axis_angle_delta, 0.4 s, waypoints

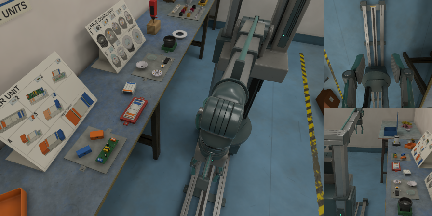R 898 -63 234, 0 0 -100, 0 -100 0, 45. Base. Camera 1201 -77 780, -65 -24 -72, -34 94 0

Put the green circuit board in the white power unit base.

position: -4.1 -16.4 -1.2; rotation: -0.83 0.24 -0.51 0.1; gripper: 3.7
base: 0.0 0.0 0.0
